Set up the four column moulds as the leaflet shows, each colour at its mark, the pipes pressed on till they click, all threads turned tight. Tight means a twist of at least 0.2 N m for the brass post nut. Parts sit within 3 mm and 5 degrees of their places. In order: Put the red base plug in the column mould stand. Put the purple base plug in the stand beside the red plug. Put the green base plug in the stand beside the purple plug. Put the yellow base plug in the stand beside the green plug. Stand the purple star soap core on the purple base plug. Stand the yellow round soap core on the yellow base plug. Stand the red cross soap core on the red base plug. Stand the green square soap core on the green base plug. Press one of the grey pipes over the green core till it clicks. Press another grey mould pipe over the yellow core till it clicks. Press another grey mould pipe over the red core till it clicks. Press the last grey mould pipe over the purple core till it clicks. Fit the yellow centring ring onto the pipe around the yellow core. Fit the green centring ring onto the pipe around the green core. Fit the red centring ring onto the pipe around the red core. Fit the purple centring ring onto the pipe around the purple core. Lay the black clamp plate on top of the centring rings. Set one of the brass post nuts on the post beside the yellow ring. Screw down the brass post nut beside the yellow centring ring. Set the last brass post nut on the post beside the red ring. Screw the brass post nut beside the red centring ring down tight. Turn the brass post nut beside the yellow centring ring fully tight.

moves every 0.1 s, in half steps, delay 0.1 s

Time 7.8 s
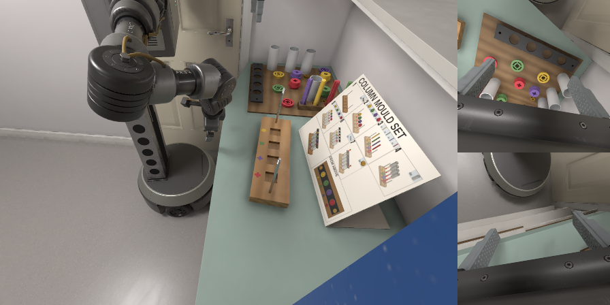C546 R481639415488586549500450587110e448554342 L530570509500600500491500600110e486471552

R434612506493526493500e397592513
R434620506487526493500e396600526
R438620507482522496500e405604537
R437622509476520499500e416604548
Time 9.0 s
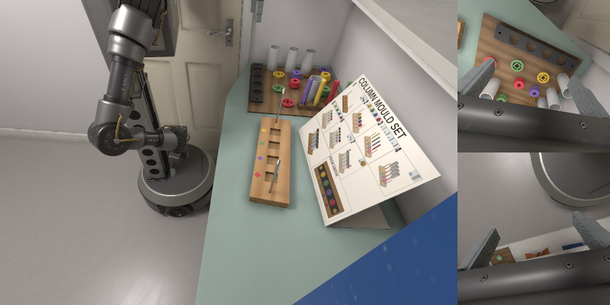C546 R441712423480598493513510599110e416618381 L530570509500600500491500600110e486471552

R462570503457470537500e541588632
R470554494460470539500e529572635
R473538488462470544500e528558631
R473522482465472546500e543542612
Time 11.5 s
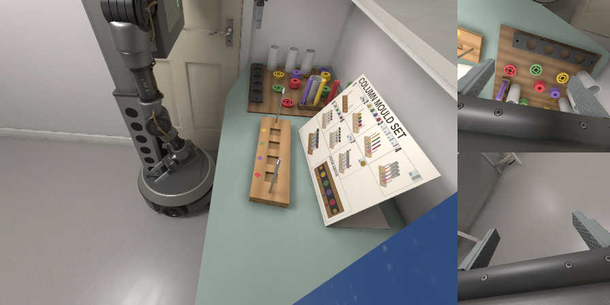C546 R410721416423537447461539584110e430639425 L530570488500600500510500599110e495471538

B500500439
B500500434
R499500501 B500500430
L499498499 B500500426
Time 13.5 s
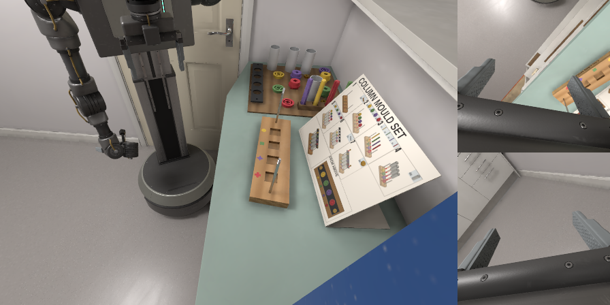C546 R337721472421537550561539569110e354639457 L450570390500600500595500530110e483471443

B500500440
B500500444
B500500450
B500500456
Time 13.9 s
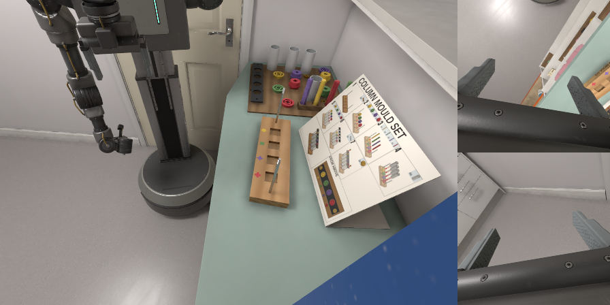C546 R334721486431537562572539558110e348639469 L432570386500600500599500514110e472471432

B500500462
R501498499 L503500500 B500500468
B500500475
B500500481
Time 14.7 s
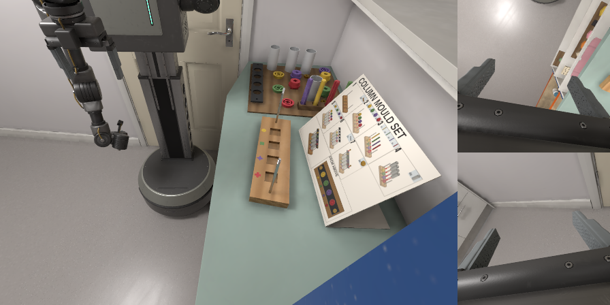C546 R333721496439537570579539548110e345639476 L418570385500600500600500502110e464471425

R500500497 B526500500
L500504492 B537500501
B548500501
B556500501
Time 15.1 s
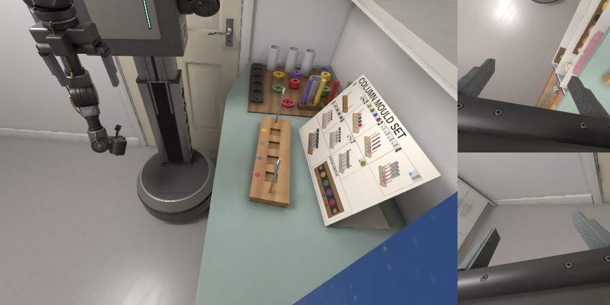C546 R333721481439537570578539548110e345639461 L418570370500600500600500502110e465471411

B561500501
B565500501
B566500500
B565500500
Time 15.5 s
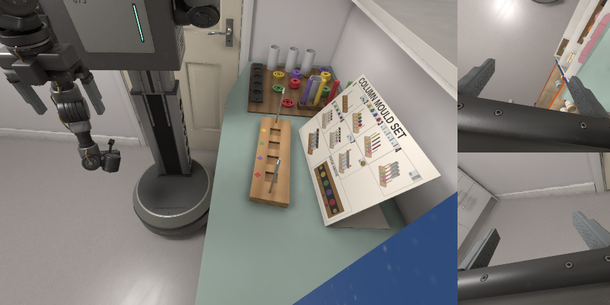C546 R334721453439537570578539549110e345639434 L419570342500600500600500502110e465471383

B562500501
B558500501
B550500500
B540500500
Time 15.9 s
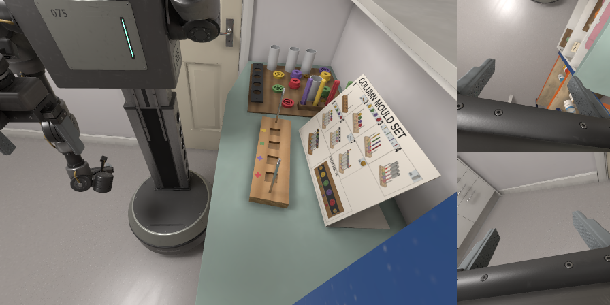C546 R334721428439536570578538549110e346639409 L420571317500600500600500502110e466471359

B530500500
B519500500
B507500501
B500500505
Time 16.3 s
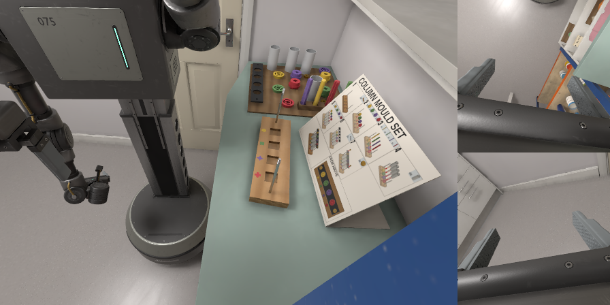C546 R334721419439536570578538549110e346639400 L420571308500600501600500502110e466471350

B499500511
B500500520
B500500528
L503502494 B500500535
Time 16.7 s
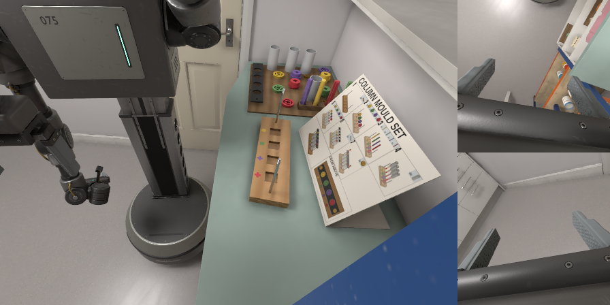C546 R335721414434537566575538554110e347639397 L428570309500600500600500509110e470471353

B500500542
L503498503 B500500548
R500500500 B500500555
B500500560
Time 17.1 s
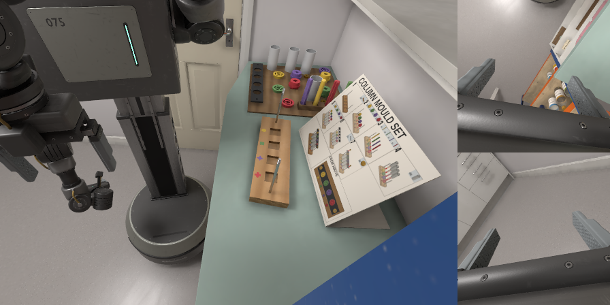C546 R337721401425537555566539565110e352639387 L445570312500600500597500524110e480471361

B500500566
B500500571
B500500575
B500500578
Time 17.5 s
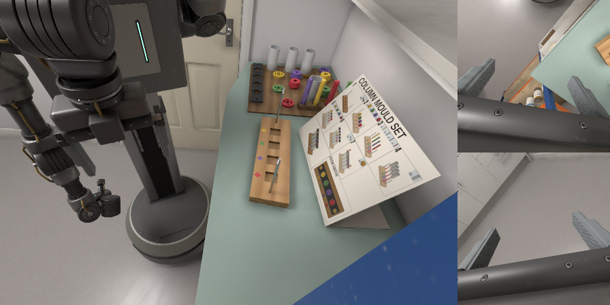C546 R343721386416537540553539576110e361639374 L465570319500600500591500541110e491471375

B500500580
L501500501 B500500583
R501500499 B500500585
B500500585
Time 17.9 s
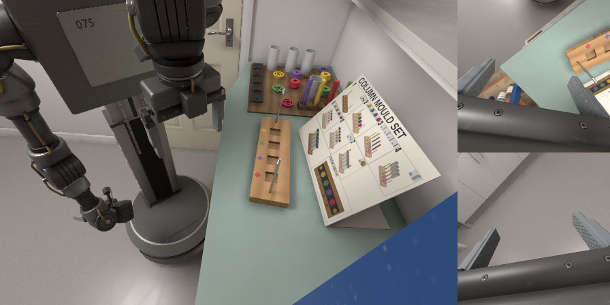C546 R356721367408537515530539587110e375639361 L492570336500600500576500565110e501470394

B500500585
B500500583
B500500582
B500500580
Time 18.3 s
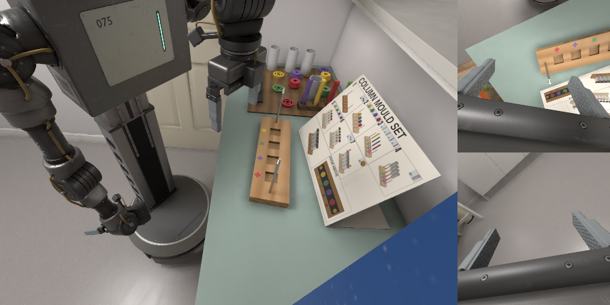C546 R369721355407537495510539592110e392639352 L509570354500600500560500580110e505470416

B500500577
B500500572
B500500568
R499500501 B500500563
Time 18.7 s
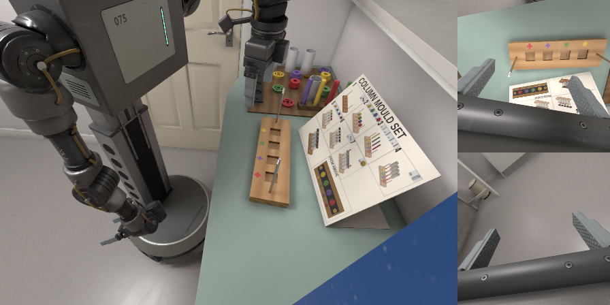C546 R387721345411537473488539591110e408639348 L523570379500600500539500592110e505470435

L499500499 B500500557
B500500551
B500500544
B500500538
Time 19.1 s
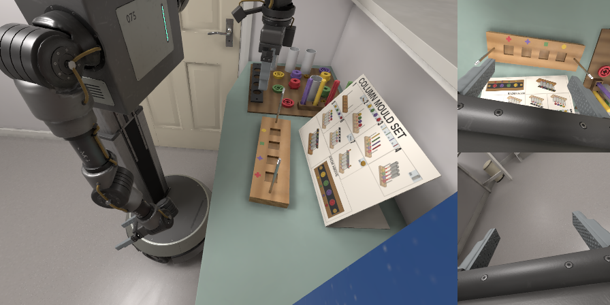C546 R398721342415537461476539589110e419639348 L528570393500600500527500596110e502471449

L499500499 B500500531
R499500499 B500500524
B500500515
R497500500 L500498497 B500500507
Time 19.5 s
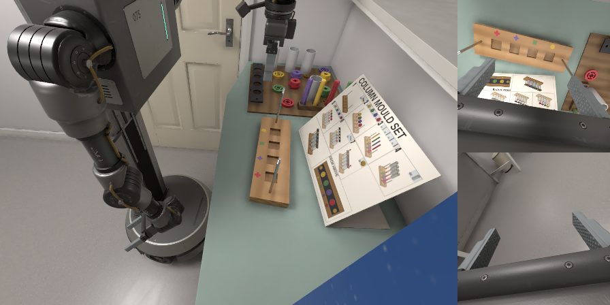C546 R404721341419537455469539587110e425639348 L530570401500600500519500598110e500471455

hold
hold
hold
hold
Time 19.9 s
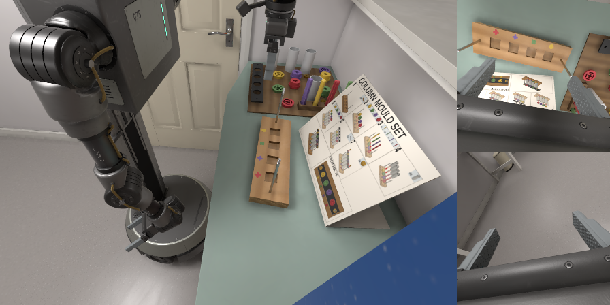C546 R404721341419537455469539587110e425639348 L530570401500600500519500598110e500471455

hold
R500506500e500506500 L500506500e500506500
R500516500e500516500 L500516500e500518500
R500528500e500530500 L500528500e500530500
R500538500e500540500 L500538500e499538501
R500548500e503544500 L500546500e500546500
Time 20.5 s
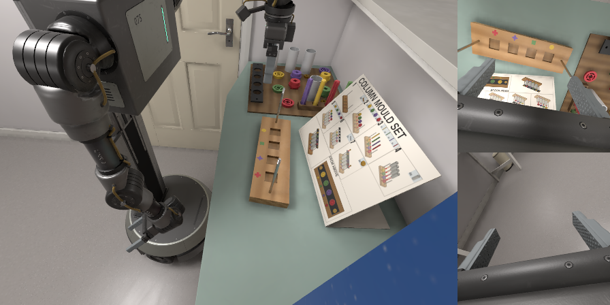C546 R404725341419537455469539587110e425644348 L530574401500600500519500598110e500476455

R500556500e510544498 L500554500e504548498
R500554500e510542498 L500554500e504548498
R500546500e504542498 L500548500e501544499
R500542500e500542500 L500542500e500542500
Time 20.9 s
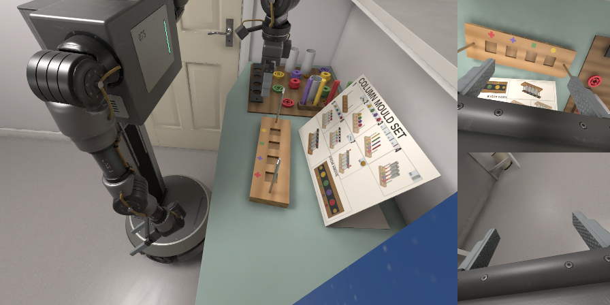C546 R404736341419536455469539587110e427653348 L530585401500600500519500598110e500486454

R500544500e501542499 L500542500e500542500
R500542500e500542500 L500540500e499542501
R500542500e500544500 L500542500e500544500
R500542500e497544500 L500542500e499542501
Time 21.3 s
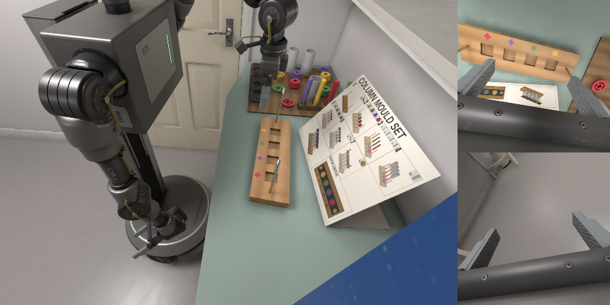C546 R404745341419537455469539587110e427662348 L530594401500600500519500598110e500494454

R500544500e500544500 L500544500e500544500
R500542500e497544500 L500540500e499542501
R500542500e499544499 L500542500e500544500
R500544500e500544500 L500544500e500544500
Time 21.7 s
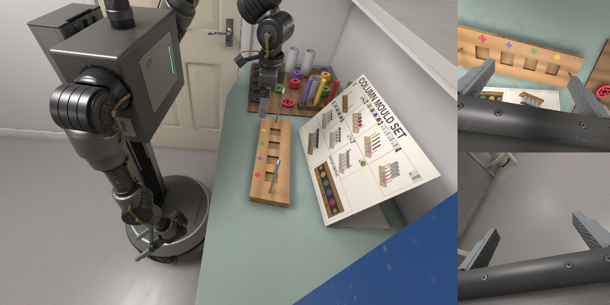C546 R404754341419537455469539587110e427671348 L530603401500600500519500598110e500503454

R500544500e500544500 L499546501e500544500
R500544500e500544500 L499544501e500544500
R500544500e500544500 L500542500e500544500
R500544500e500544500 L500542500e500544500
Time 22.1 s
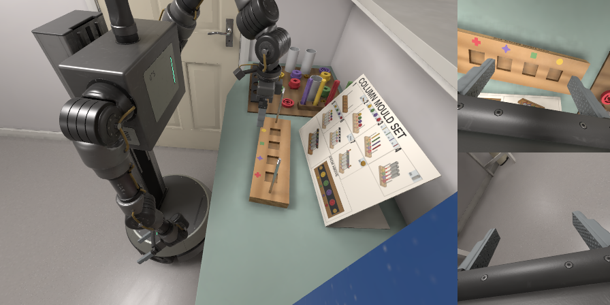C546 R404764341419537455469539587110e427680348 L530613401500600500519500598110e500512454

R500544500e500544500 L500544500e500544500
R500542500e497544500 L500542500e500544500
R500542500e497544500 L500542500e499542501
R500536500e492544500 L500536500e496540502
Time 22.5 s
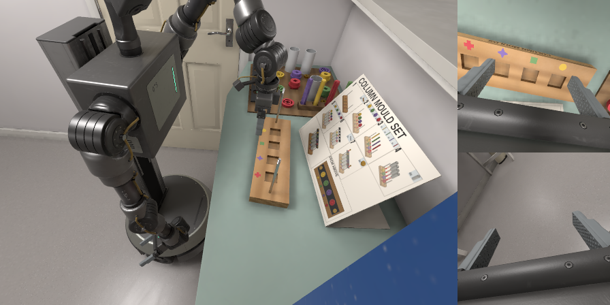C546 R404772341419537455469539587110e427689348 L530621401500600500519500598110e500521454

R500528500e487540502 L500528500e494534503
R500516500e490526502 L500516500e496522502
R499506501
hold
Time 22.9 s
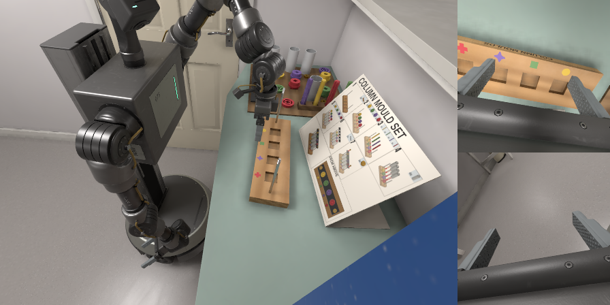C546 R404777341419537455469539587110e425695348 L530626401500600500519500598110e499526455

hold
hold
hold
L500492511500496500500
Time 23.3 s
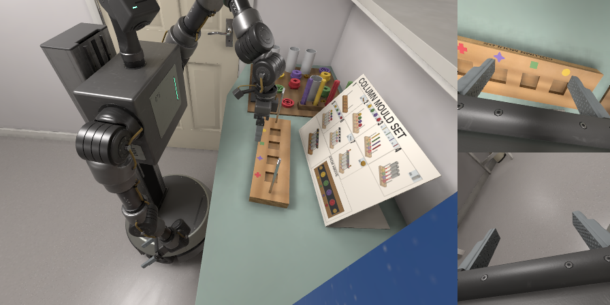C546 R404777341419537455469539587110e425695348 L530626401500600500519500598110e499526455

L504484528501492501500
L507478559500484503500
L511478587500474506494e512486583
R500500500 L516478614499462507500e530496617
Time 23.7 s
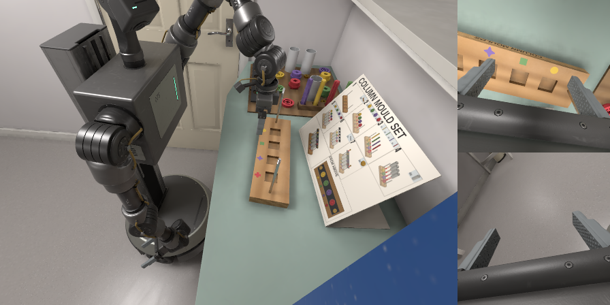C546 R404777341419537455469539587110e425695348 L532621415497600500504500600104e500523465

L518482627500452508485e539510636
L521486630499446510500e539524642
L522488628499442510492e532534641
L528492622497440511500e525540631
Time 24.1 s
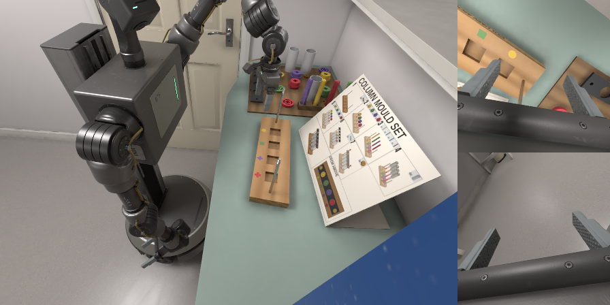C546 R404777341419537455469539587110e425695348 L536618441491600496467501594087e508527494

L534498615497440511492e519546620
L547506605496440510500e521556605
L558512596495438509492e520562593
L565520589495438509500e515556575
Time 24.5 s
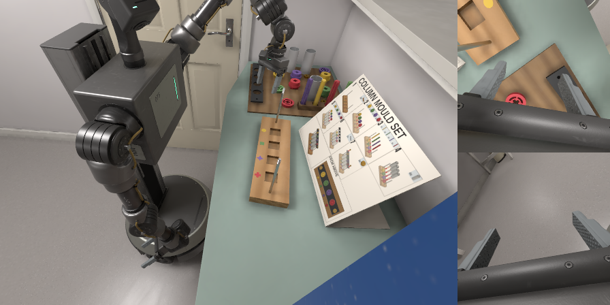C546 R404777341419537455469539587110e425695348 L545619459488599488434501575071e512538516

L570524586493438507494
L576524583492440506500
L580526584492440506500e513558551
L585530588492440503500e514560546
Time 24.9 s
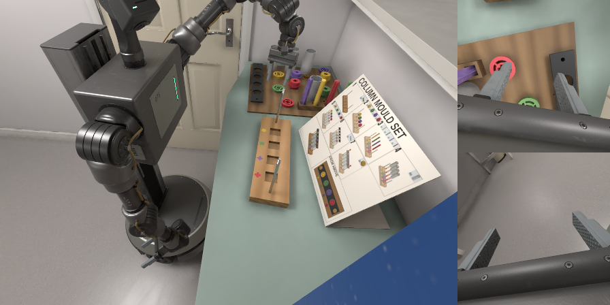C546 R404777341419537455469539587110e425695348 L560624477490597477409500541065e514549528

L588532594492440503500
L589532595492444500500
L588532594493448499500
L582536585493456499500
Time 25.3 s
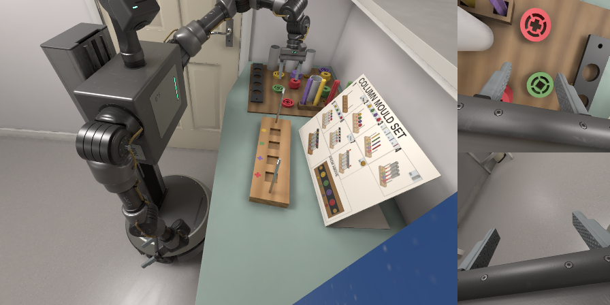C546 R404777341419537455469539587110e425695348 L577631496499595469400499501065e516559534

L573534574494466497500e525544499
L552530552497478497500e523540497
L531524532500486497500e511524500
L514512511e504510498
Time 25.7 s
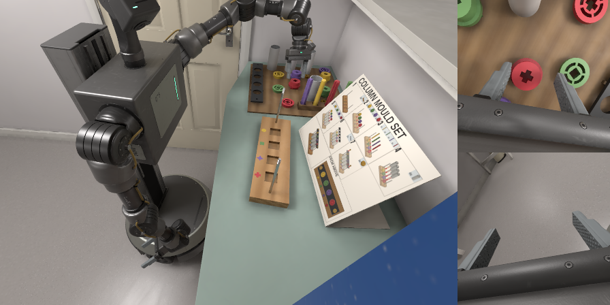C546 R404777341419536455469539587110e425695348 L588637508505594466401499483065e520567534

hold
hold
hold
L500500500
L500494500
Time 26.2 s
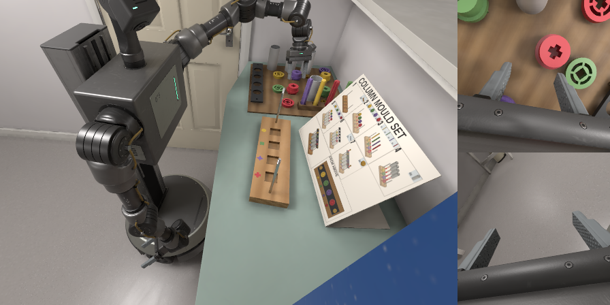C546 R404777341419537455469539587110e425695348 L589637508506594467402500482065e521567534

L499482499500496500500
L497478489499490501500
L491486472499484501500
L486494454500478500500
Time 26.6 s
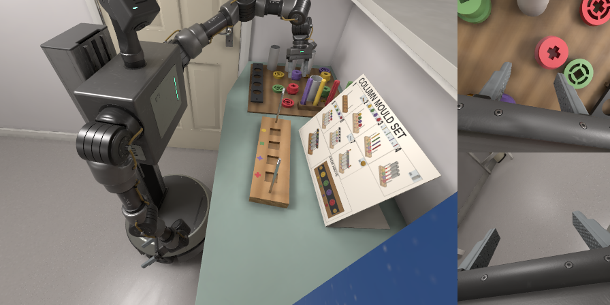C546 R404777341419537455469539587110e425695348 L589634507507594466402500478065e519566535

L480498443500472500500
L480504448499474499500
L488516469499482499500
L494520489500490500500
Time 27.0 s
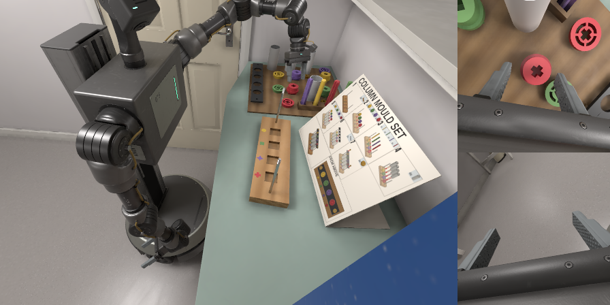C546 R404777341419537455469539587110e425695348 L585635496514594468408500460065e517568540

L499514499
L499504499
hold
hold
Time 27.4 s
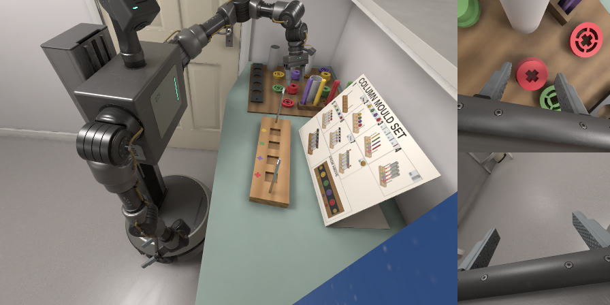C546 R404777341419537455469539587110e425695348 L585637496514594469409500459065e517569541

hold
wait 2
L501500501
hold
hold
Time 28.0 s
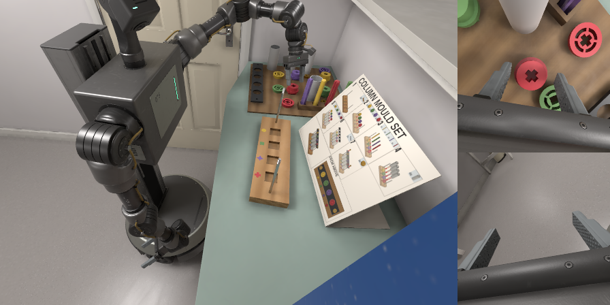C546 R404777341419537455469539587110e425695348 L585637496514594469409500459065e517569541

hold
L499512499
L499526499
L497534500
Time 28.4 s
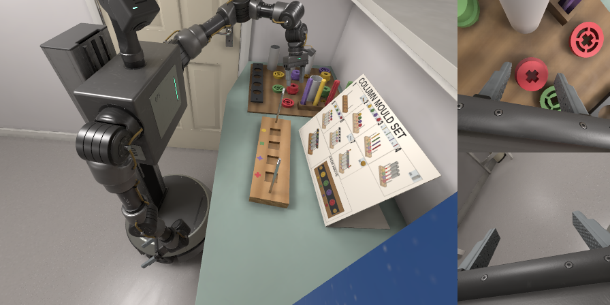C546 R404777341419537455469539587110e425695348 L585640496514594469409500459065e517570541

L499530501
L500520500
hold
hold
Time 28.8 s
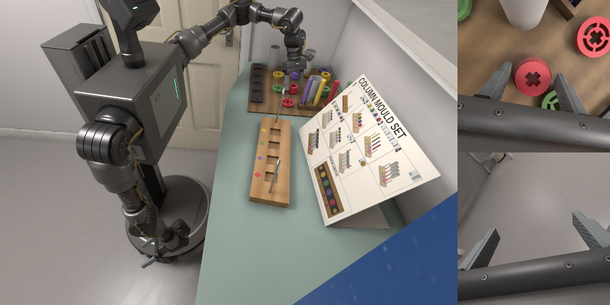C546 R404777341419537455469539587110e425695348 L585644496514594469409500459065e517573542

hold
L499502501500500500479
hold
L500500500
hold
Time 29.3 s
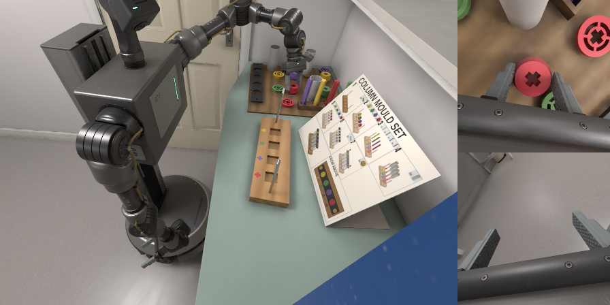C546 R404777341419537455469539587110e425695348 L584644496514594469409500459048e517573542

hold
hold
L500500500500500500494
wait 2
L499488499
L494474495
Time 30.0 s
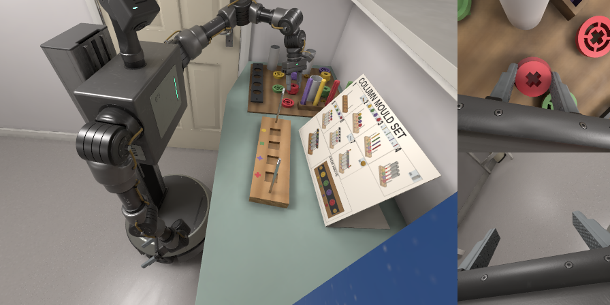C546 R404777341419537455469539587110e425695348 L585644496514594469409500459047e517573542

L480462478
L461456457
L440448435500502500500
L426446419
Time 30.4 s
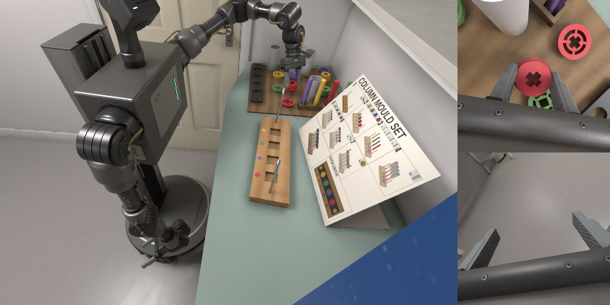C546 R404777341419537455469539587110e425695348 L577635488514594469409500459047e515569543

L417446410e487462493
L414448405499502501500
L414448402499504501500
L415454403
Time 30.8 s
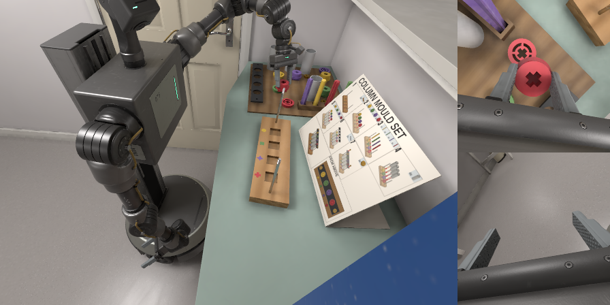C546 R404777341419537455469539587110e425695348 L560625470514594469408500460047e513562541

L416458399500504500500
L421462395499504501500
L427470387499504501500e518452429
L434478383499504501500e523452414
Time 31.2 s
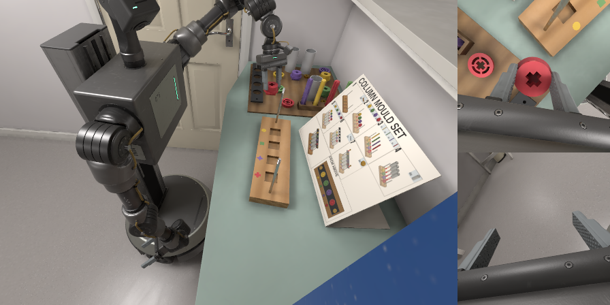C546 R404777341419537455469539587110e425695348 L544617449513594468407500462047e516553530

L441490376e528458397
L453502373499504501500e532470387
L467516369
L479522368500504500500
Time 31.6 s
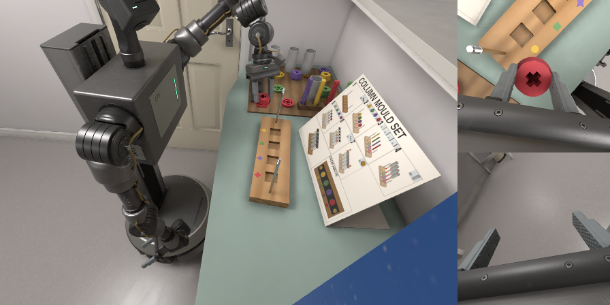C546 R404777341419537455469539587110e425695348 L534617423512594468407500465047e522546507

L488528367500504500500
L496530367
L505532370497502500500e512516371
L513534369499504499500
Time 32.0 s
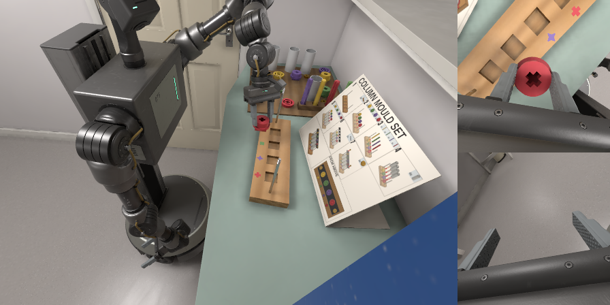C546 R404777341419537455469539587110e425695348 L533623396511594468406500466047e526548480

L520536371
L523538373499502499500
L524540385
L523538400
